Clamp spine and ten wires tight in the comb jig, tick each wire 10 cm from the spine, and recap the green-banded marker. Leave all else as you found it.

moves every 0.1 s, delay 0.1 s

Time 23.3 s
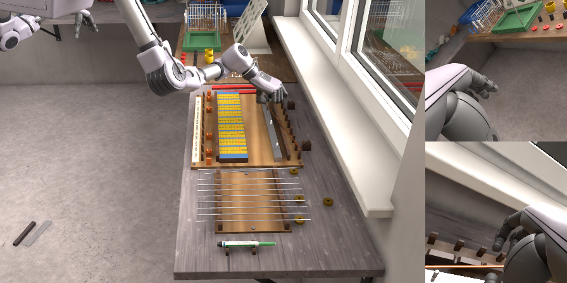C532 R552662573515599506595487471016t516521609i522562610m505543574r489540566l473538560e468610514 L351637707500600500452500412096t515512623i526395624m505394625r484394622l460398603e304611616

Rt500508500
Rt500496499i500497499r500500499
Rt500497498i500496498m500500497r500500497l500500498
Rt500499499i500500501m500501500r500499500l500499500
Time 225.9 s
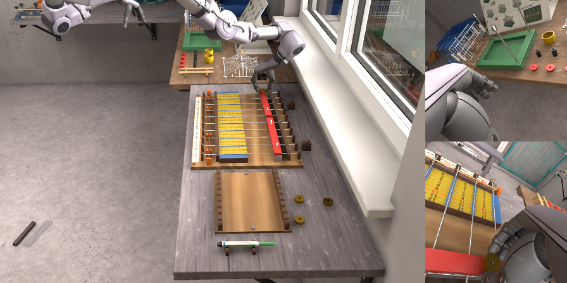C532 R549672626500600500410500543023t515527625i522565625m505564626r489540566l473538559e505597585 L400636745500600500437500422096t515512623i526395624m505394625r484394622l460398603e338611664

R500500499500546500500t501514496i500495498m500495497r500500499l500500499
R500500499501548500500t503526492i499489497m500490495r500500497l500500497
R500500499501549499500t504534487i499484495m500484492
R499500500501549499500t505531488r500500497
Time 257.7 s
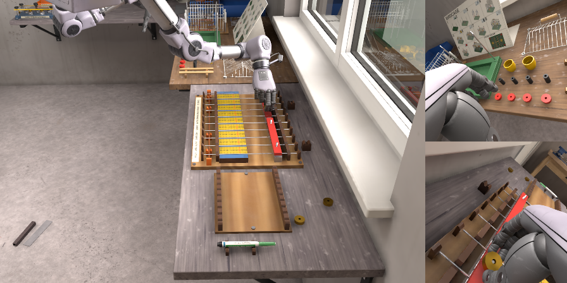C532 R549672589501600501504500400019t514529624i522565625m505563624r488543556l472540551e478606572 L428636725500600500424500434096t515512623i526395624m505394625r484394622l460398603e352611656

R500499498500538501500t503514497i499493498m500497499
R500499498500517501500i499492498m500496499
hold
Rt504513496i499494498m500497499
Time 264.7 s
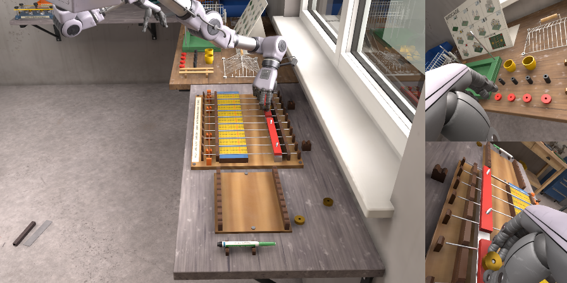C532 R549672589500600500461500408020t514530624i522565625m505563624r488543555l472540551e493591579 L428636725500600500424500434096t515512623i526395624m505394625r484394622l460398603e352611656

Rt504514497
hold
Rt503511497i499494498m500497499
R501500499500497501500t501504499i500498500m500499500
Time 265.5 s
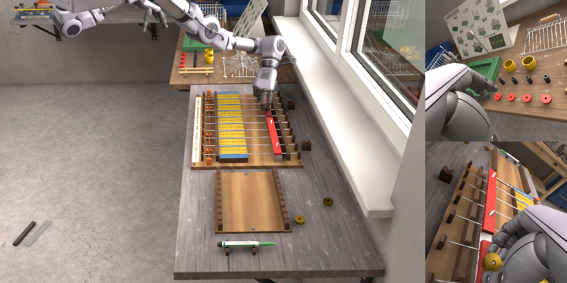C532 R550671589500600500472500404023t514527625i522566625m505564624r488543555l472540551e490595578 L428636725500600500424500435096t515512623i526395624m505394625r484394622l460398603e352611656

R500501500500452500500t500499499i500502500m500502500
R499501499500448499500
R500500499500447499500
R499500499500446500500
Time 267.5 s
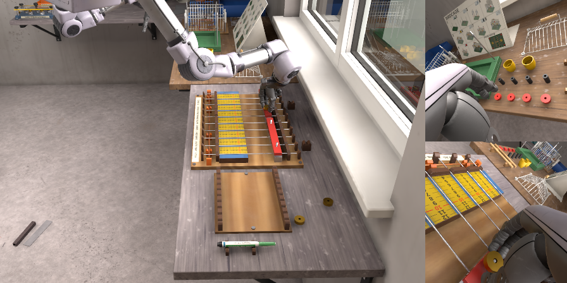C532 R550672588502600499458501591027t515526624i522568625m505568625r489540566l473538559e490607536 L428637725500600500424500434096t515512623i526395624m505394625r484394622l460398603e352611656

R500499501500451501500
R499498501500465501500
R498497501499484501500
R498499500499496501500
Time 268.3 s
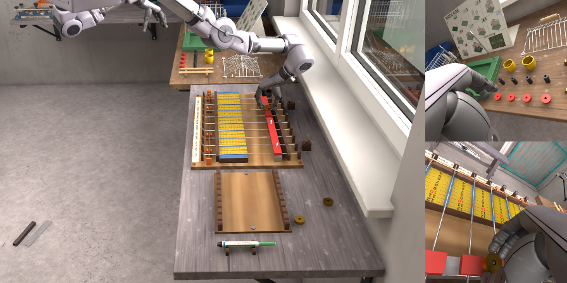C532 R549672589500600500409500542028t515526624i522568625m505568625r489540566l473538559e504593559 L428636725500600500424500435096t515512623i526395624m505394625r484394622l460398603e352611656

R500500500500508500500i500498500m500498500
R500500499500517500500t501513497i500494498m500494498r500500498l500500498
R500500499500527500500t502522493i499490497m500492496r500500497
R499501499500538500500l500500497
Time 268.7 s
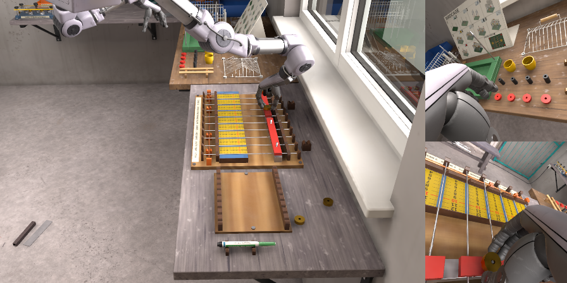C532 R550671589500600500416500554023t515528624i522566625m505565625r489540565l473538559e501597554 L428636725500600500424500435096t515512623i526395624m505394625r484394622l460398603e352611656

R499500500500549500500t503521493i499489497m500490496r500500497
R499500500501554500500m500490497r500500497l500500498
R499500501501553500500l500500498
R500500501501553500500t504519494m500491497r500500497l500500498
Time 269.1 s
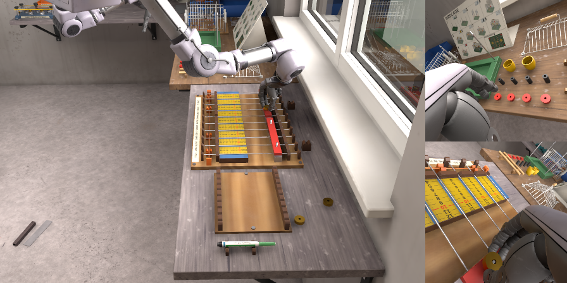C532 R550672589500600499467501594020t514530624i522565625m505565624r489540561l473538556e489608534 L428637725500600500424500435096t515512623i526395624m505394625r484394622l460398603e352611657

R500500501501554499500t504518494i499491497m500492497l500500498
R500500500500554499500t503517495i499492498m500493497r500501497l500501498
R500500500500554499500t503515495l500501498
R500500501500553499500t502514496i499492498m500494498l500501498
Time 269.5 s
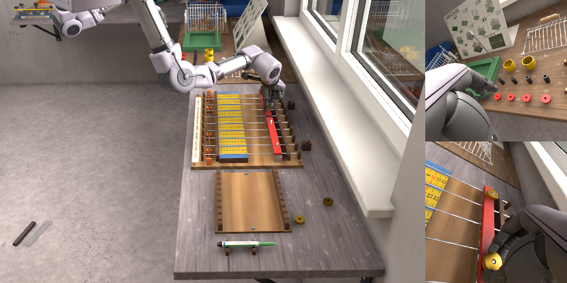C532 R549672589499600500545501589020t515530624i522565625m505564625r489540558l473538554e471616526 L428637725500600500424500434096t515512623i526395624m505394625r484394622l460398603e352611657

R500500501500553499500i499492498r500501499
R500500500499554499500t502513496l500501499
R501500500498554499500i499493498r500501499l500501499
R501500500498554499500r500501499
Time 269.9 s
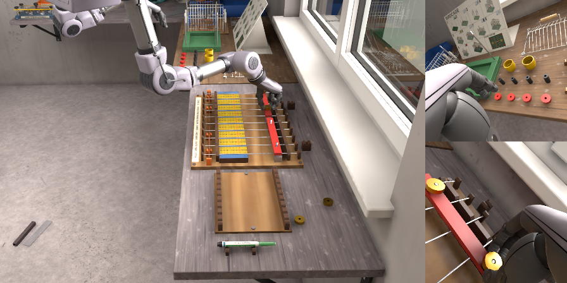C532 R549672589499600501595501531020t515530624i522565625m505565625r488542557l472539552e458620538 L428636725500600500424500434096t515512623i526395624m505394625r484394622l460398603e352611656

R501500500499554499500t502513497m500495498
R501500500499554500500
R501500500499553500500t502514496m500495498
R500500500499554500500
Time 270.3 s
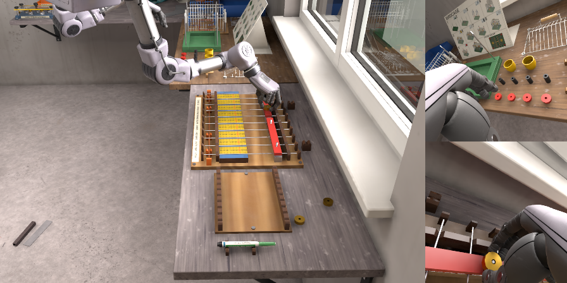C532 R549672589500600501588501453020t515529624i522565625m505564624r488543556l472540551e459618555 L428636725500600500424500434096t515512623i526395624m505394625r484394622l460398603e352611656

R500500500499553500500
R501500499499554501500
R501500499499553501500
R500499499500552501500
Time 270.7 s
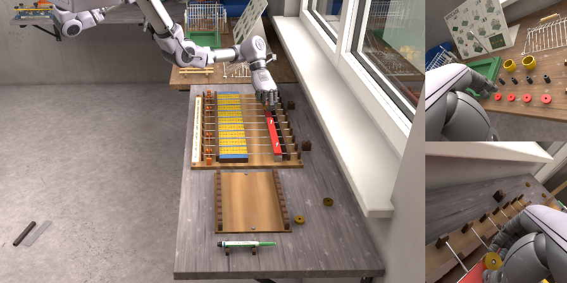C532 R549672589500600501528501404020t515529624i522564625m505564624r488543556l472540551e475608570 L428636725500600500424500434096t515512623i526395624m505394625r484394622l460398603e352611656

R500499499500550501500
R500499499500532501500
hold
R500500499500502500500
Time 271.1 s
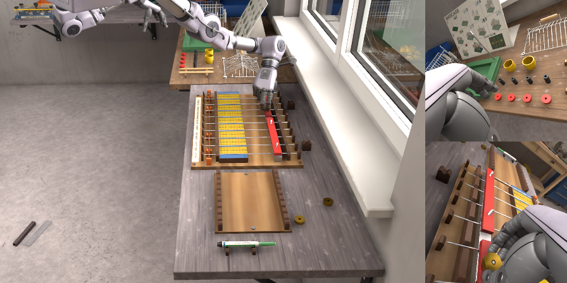C532 R550672589500600500463500407020t514529624i522564625m505564625r488543556l472540551e492592579 L428636725500600500424500434096t515512623i526395624m505394625r484394622l460398603e352611656

R500500499
hold
Rt502511497i500495499m500496499
R500500499500497501500t501504499i500498499m500499499
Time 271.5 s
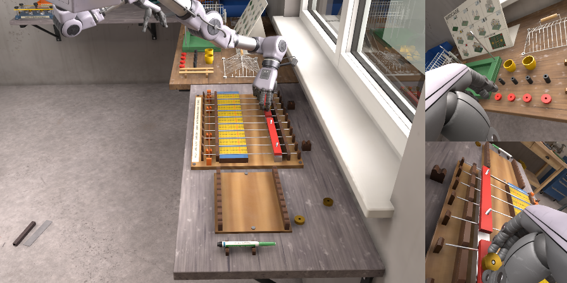C532 R549672589500600500461500408020t515529624i522564625m505564625r488543556l472540551e493591579 L428636725500600500424500435096t515512623i526395624m505394625r484394622l460398603e352611656

R500500499500493501500t500499500i500501500m500501500
R500500499500484500500
R500500500501474500500i500501500m500501500
R499501500501462500500t500500499i500502500m500502500
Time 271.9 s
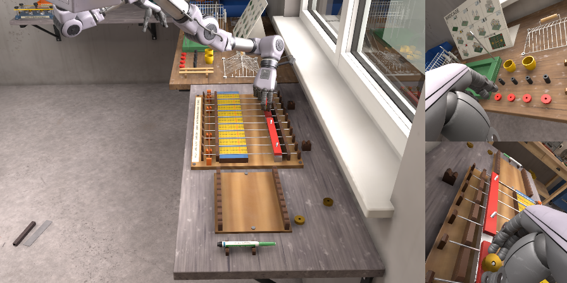C532 R550671589500600500477500403024t515526624i522565625m505565624r488543556l472540551e490595578 L428636725500600500424500435096t515512623i526395624m505394625r484394622l460398603e352611656

R499501500500451500500
R498501500500447500500t500499500
R500501500500447499500
R501500500501446499500
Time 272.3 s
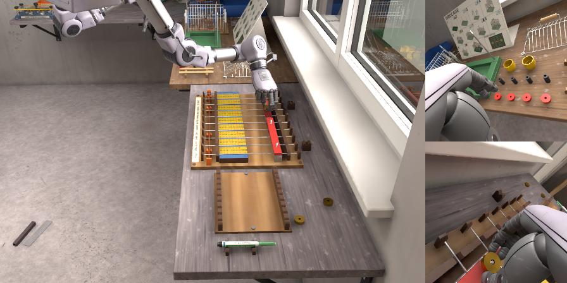C532 R549671589499600500545500411026t515526624i522567625m505567625r488543556l472540551e473609569 L428637725500600500424500435096t515512623i526395624m505394625r484394622l460398603e352611656

R500500500501446499500
R500500499500445499500r500499503l500499503
R500500500500445499500i500501500m500501500r500499505l500499504
R500500500501445500500r500499505l500499504
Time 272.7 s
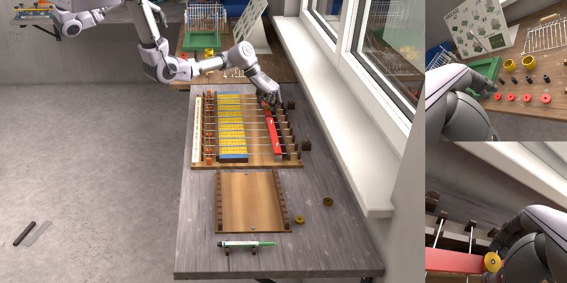C532 R549672589499600499595501470027t515525624i522567625m505567625r488542557l472539552e459618554 L428637725500600500424500435096t515512623i526395624m505394625r484394622l460398603e352611657

R500499500501445500500r500499505l500499504
R501499500501446499500r500499505l500499504
R501499501501445499500
R501499501501445500500
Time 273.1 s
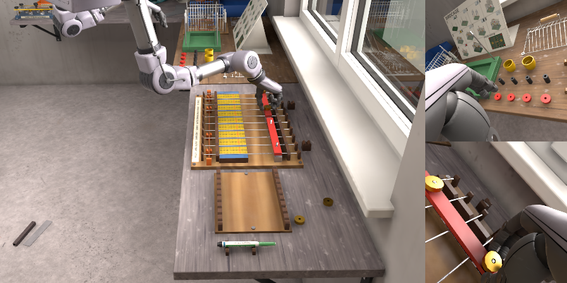C532 R549672589500600499588501548028t515525624i522568625m505568625r489541564l473538558e458620537 L428637725500600500424500435096t515512623i526395624m505394625r484394622l460398603e352611657

R501499500502446501500
R501498500502446501500r500500501l500500501
R501498501502445500500
R501498501501446500500
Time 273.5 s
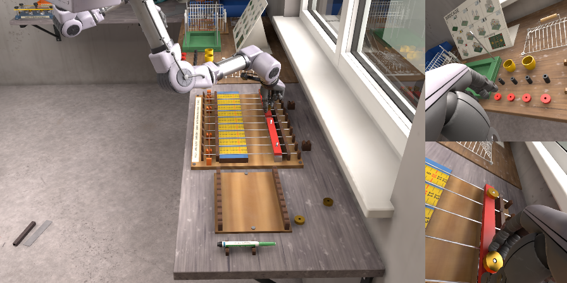C532 R549672588500600499527501596028t515525624i522568625m505568625r489540565l473538559e473615526 L428637725500600500424500435096t515512623i526395624m505394625r484394622l460398603e352611656

R501498501501445501500
R501499501501446501500m500500501
R501499501501447501500
R500499501501449501500
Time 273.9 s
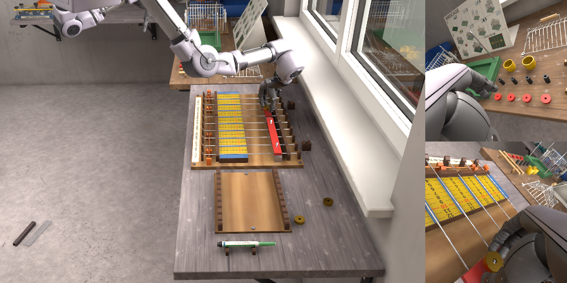C532 R549672588501600499449501586028t515525624i522568625m505568625r489541566l473538559e491607536 L428637725500600500424500434096t515512623i526395624m505394625r484394622l460398603e352611656

R501498502500452501500
R500498502500465501500
R499498502500483500500
hold
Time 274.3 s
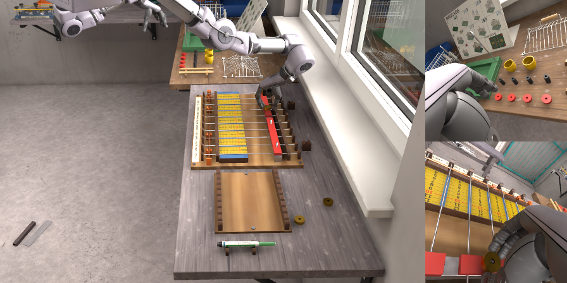C532 R550671589500600501410499543028t515525624i522568625m505568626r489541566l473538559e503593558 L428636725500600500424500434096t515512623i526395624m505394625r484394622l460398603e352611656

hold
R501499501500501500500i500501500m500499499
R501499501500503500500t500503500i500498500m500496499
R500500499500507500500t500505500i500496500m500496500
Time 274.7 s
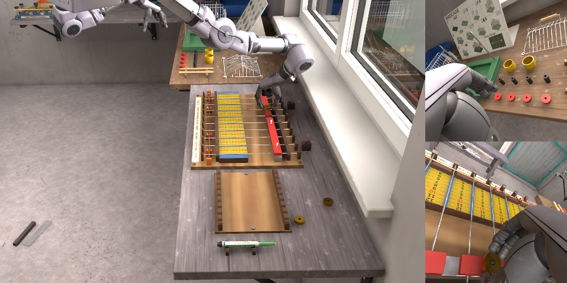C532 R550671589500600500410500543028t515525624i522569625m505567625r489541566l473538559e504593559 L428636725500600500424500434096t515512623i526395624m505394625r484394622l460398603e352611656

R500501499500517500500
R500501500500527500500t500501500i500501500m500501500
R500501500500539500500t501511497i500496499m500495498r500500499l500500499
R500500499500548500500t503521493i499491497m500491496r500500497l500500497
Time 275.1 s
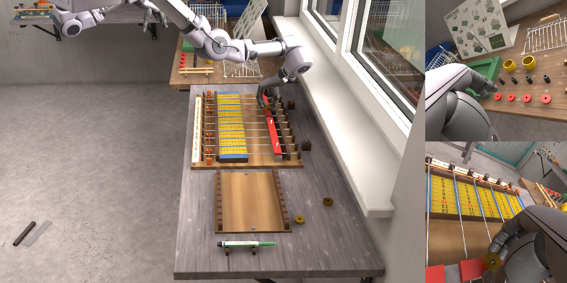C532 R550672589500600499427501568023t514528624i522567625m505565625r489541566l473538559e499599551 L428637725500600500424500435096t515512623i526395624m505394625r484394622l460398603e352611657

R498500499501553500500t503523492i499489497m500490496
R498500500501553500500t504521493i499488497m500490496r500500497
R498500501501554500500t504519494i499489497r500500497l500500498
R498500501501554500500t504517494i499490497m500491497l500500498
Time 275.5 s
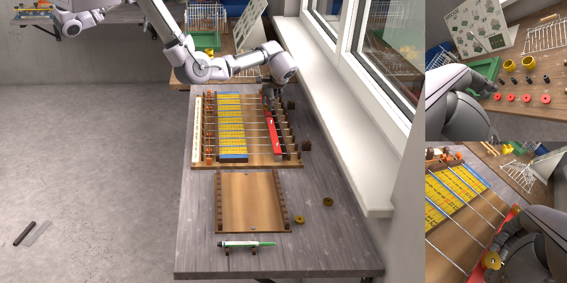C532 R550672588500600499496501600018t513531624i522566625m505563624r489541562l473538556e485610530 L428637725500600500424500435096t515512623i526395624m505394625r484394622l460398603e352611657

R498500501501554499500t504516495i499491498m500493498r500500497l500500498
R499500501501554499500t504514496i499493498m500494498r500501497l500501498
R499500501500554499500t504512497m500495498l500501498
R499500502499553499500t503511497i499494498r500501497l500501498
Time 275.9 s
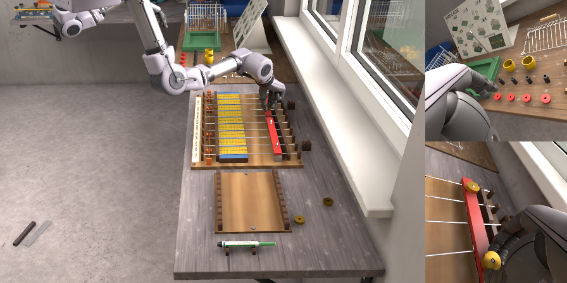C532 R550672588499600500569501572019t514531624i522566625m505563625r488541558l473539554e467617527 L428637725500600500424500435096t515512623i526395624m505394625r484394622l460398603e352611656

R499500502499553499500t502510497m500496498r500501498l500501498
R500500502499554499500t502509498
R500500502499555499500m500497499r500501499
R500500502499554499500t502511497m500496499l500501499
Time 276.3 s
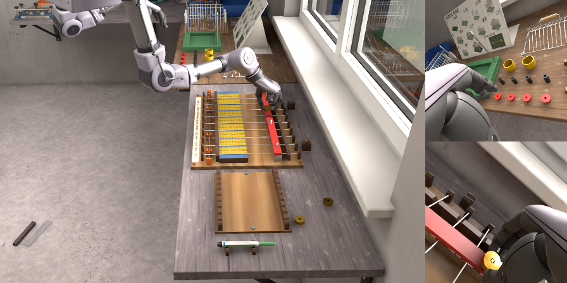C532 R549672588499600501600501501019t514530624i522566625m505563624r488542556l472540551e456620542 L428637725500600500424500434096t515512623i526395624m505394625r484394622l460398603e352611656

R501500501499553499500t502512497
R501499501499553500500
R501499501499553500500t503512497
R501499501499554500500
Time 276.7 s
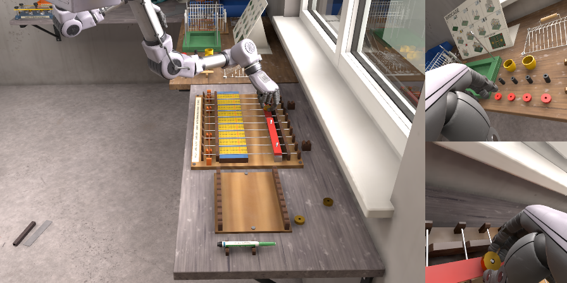C532 R549672589500600502570501429019t514530624i522565625m505562625r488543556l472541551e462616559 L428637725500600500424500434096t515512623i526395624m505394625r484394622l460398603e352611656

R502499500499553500500
R502499500499553501500
R502499500499554501500
R502499499499549501500
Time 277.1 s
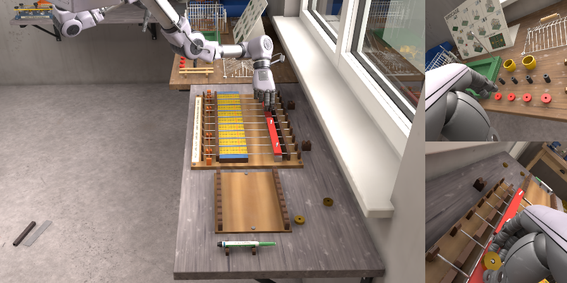C532 R549672589501600501498501400019t514530624i522565625m505562625r488543556l472541551e479605573 L428637725500600500424500434096t515512623i526395624m505394625r484394622l460398603e352611656

R501498499499532501500
hold
Rt504511497i500496499
hold
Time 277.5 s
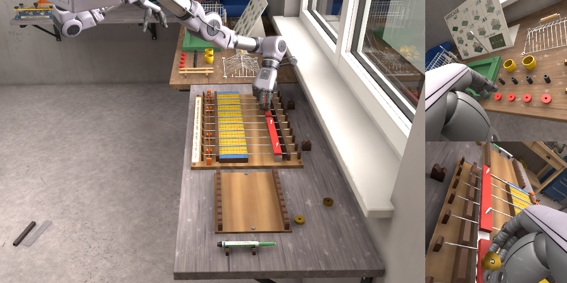C532 R549672589500600500461500408019t514530624i522565625m505562625r488543556l472541551e493592579 L428636725500600500424500434096t515512623i526395624m505394625r484394622l460398603e352611656

Rt503508498m500497499
R501499498500497500500t501503500i500498500m500499500
R501499498499494500500t499500500i500500499m500501500
R501499499499484500500t499500500i500501500
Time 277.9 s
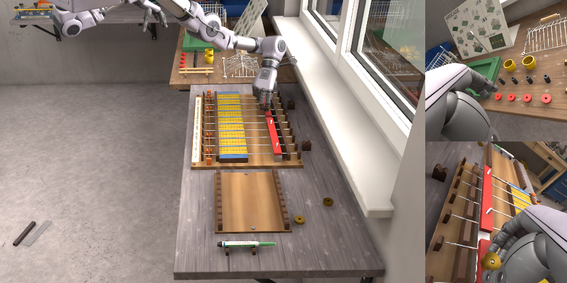C532 R549672589500600501464501407021t514528625i522565625m505562625r488543556l472541551e492593579 L428636725500600500424500435096t515512623i526395624m505394625r484394622l460398603e352611656

R501500499500474500500t500500499m500502500
R500501499500462500500i500502501
R500501500500452500500t500499500i500502500m500502500
R499500500500447500500i500501500
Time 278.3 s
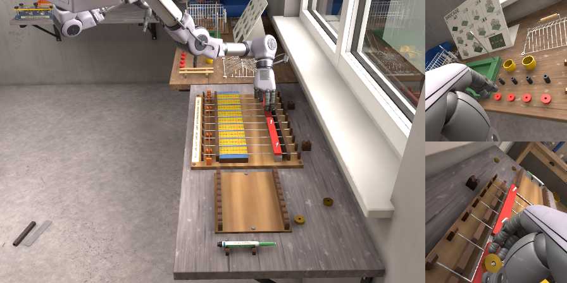C532 R550671589500600500508500400025t514526624i522567625m505565625r488543556l472541551e483602574 L428636725500600500424500435096t515512623i526395624m505394625r484394622l460398603e352611656

R498500499500446500500i500499500
R499500500500446499500i500498500
R500500501500446499500
R500501500500446499500
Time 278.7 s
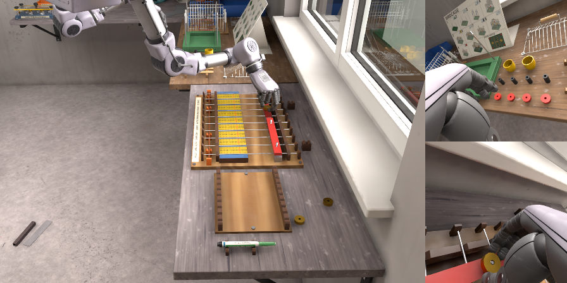C532 R549671589499600500577501436025t514526625i522567625m505566625r488543556l472541551e464615561 L428637725500600500424500435096t515512623i526395624m505394625r484394622l460398603e352611657

R500501500501447500500
R500500500501447500500
R501500501501447500500
R500500501501445500500
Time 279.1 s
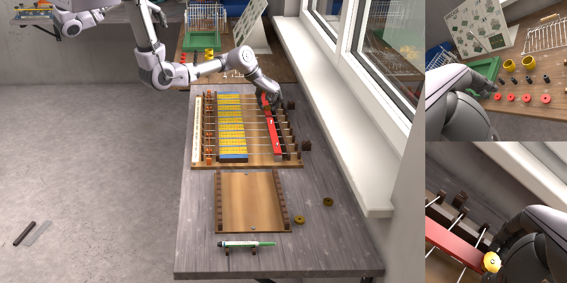C532 R549672589499600499599501511025t514526625i522567625m505566625r488543556l472541551e456620545 L428637725500600500424500435096t515512623i526395624m505394625r484394622l460398603e352611657

R500500500501447500500
R501500500501447500500
R500500501501446501500
R500499500501446501500i500498500
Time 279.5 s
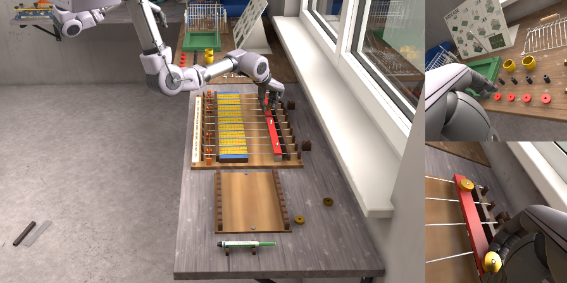C532 R549672589501600498562501579025t514526625i522567625m505566625r488543556l472541551e464618530 L428637725500600500424500435096t515512623i526395624m505394625r484394622l460398603e352611656

R501499500501447501500
R501500500501446502500
R500499501501446502500i500498499
R501499500501446502500i500498499
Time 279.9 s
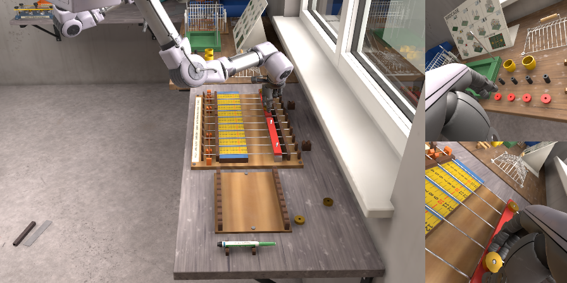C532 R549672588501600499486501599025t514526625i522567625m505566625r488543556l472541551e482612528 L428637725500600500424500434096t515512623i526395624m505394625r484394622l460398603e352611656

R501499501500448502500
R500499501500449501500i500498499
R500499500500451501500
R499498500500465501500
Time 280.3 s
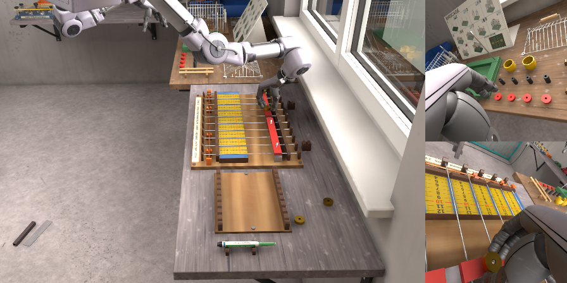C532 R550672589501600500422501562025t514526625i522566624m505566625r488543556l472541551e498601548 L428636725500600500424500434096t515512623i526395624m505394625r484394622l460398603e352611656

R499497501499483501500
hold
hold
Rt501501500i500503501r500499502l500499502
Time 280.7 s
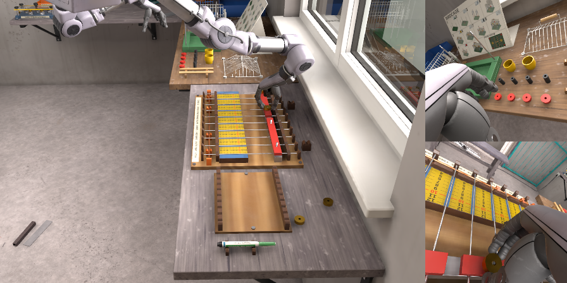C532 R549672589500600500409500542025t514526625i522565624m505566625r488543556l472541551e503593559 L428637725500600500424500435096t515512623i526395624m505394625r484394622l460398603e352611656

R500499501500503501500t501505500i500500501m500496500r500497510l501497509
R500499500500508501500t501506500i500499501m500495500
R500500500500517500500t501501499i500497500
R499501500500526500500t501500499i500496500m500500499
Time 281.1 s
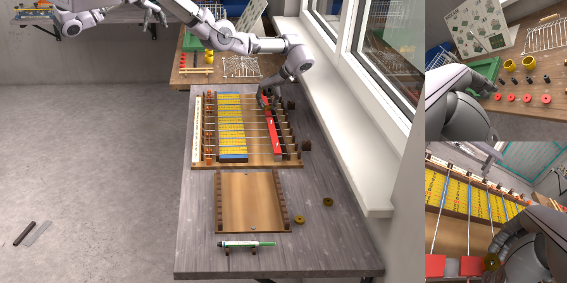C532 R550671589500600500413500550022t514528625i522566625m505564626r489540565l473538559e503594557 L428636725500600500424500435096t515512623i526395624m505394625r484394622l460398603e352611656

R499501499500536500500t501509498i500498500m500496499
R500501499500544500500t503524494i499493498m500492497r500501498l500500498
R500500499501548499500t504533488i499488496m500485494r500500497
R499500500501549499500t504534486i499485494m500483492l500500497
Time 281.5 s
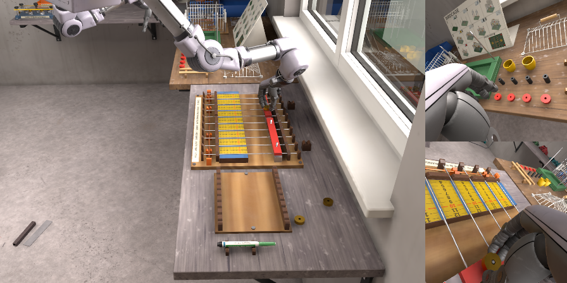C532 R550671589500600499453501588020t514530624i522565625m505564626r489540564l473538559e494605541 L428637725500600500424500435096t515512623i526395624m505394625r484394622l460398603e352611657

R499500501501549500500m500482492r500500497
R500500501501548500500i499485495r500500497l500500498
R500500501501547499500l500500498
R501500501500548499500r500501497l500500498
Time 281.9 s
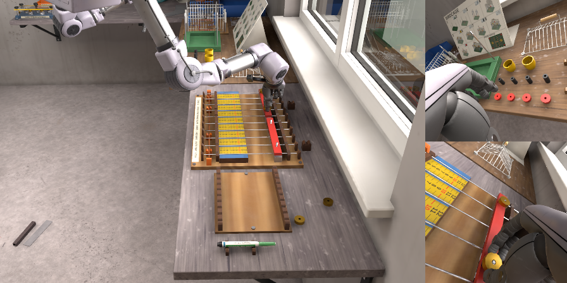C532 R549672589499600500522501598019t514531624i522564625m505564626r489540561l473538556e479613526 L428637725500600500424500435096t515512623i526395624m505394625r484394622l460398603e352611657

R501500501500549499500
R501500500500547499500r500501497l500501498
R501500500500539499500
R501500500499531499500
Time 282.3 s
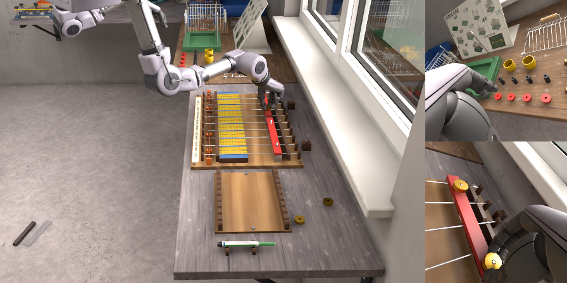C532 R549671589499600501580500561019t513531624i522564625m505564626r488541558l473538554e463619530 L428636725500600500424500434096t515512623i526395624m505394625r484394622l460398603e352611656

R501500500499528500500r500501499l500501498
R501500500500527500500t505529489i499487496m500483493
R501500499500527499500t505523492i499490497m500486494r500501499
R501500499499527500500r500501499l500501499
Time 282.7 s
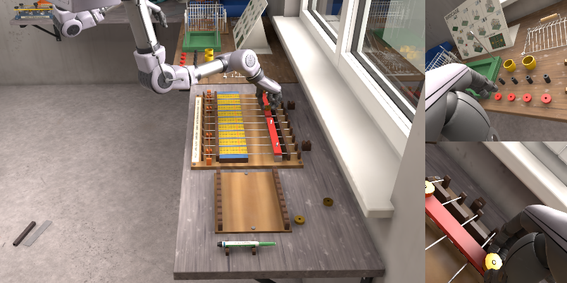C532 R549671589500600501597500523019t513530624i522564625m505564626r488542556l472539552e457620539 L428636725500600500424500434096t515512623i526395624m505394625r484394622l460398603e352611656

R501500499499527500500t506527490i499489496m500485493
R501500499500527500500t506530488i499487495m500483492
R501500499500527500500t506533486i499486495m500482491
R501500499499527500500
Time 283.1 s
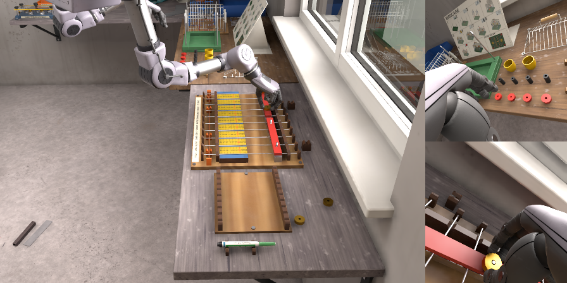C532 R549672589500600501599500483019t513530624i522564625m505564625r488543555l472540551e456619547 L428636725500600500424500434096t515512623i526395624m505394625r484394622l460398603e352611656

R500500498499527500500t508533486
R500499498500526500500m500482492
R500500498500520500500
R500500498499514500500
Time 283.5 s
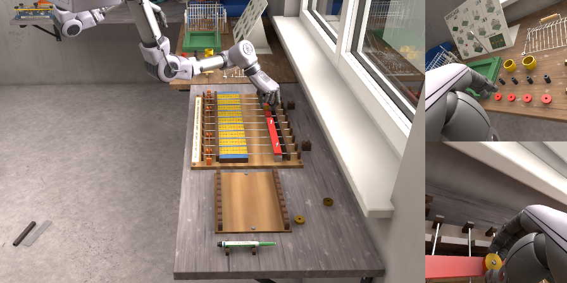C532 R549671589500600501586500448018t511530624i522564625m505564625r488543555l472540551e459617556 L428636725500600500424500434096t515512623i526395624m505394625r484394622l460398603e352611656

R500499498499510500500
R500500498500509500500
R500500497500510500500t511532486
R500500499500498500500
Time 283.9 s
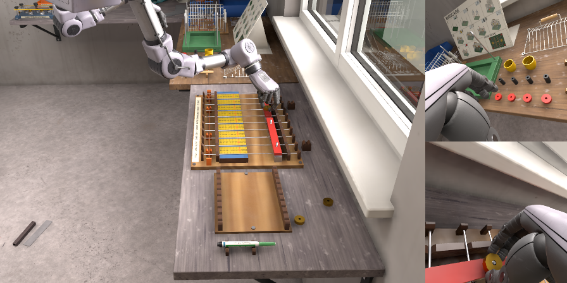C532 R550672589501600500577500436018t510531624i522564625m505564625r488543555l472540551e462616559 L428636725500600500424500434096t515512623i526395624m505394625r484394622l460398603e352611656

hold
hold
hold
hold
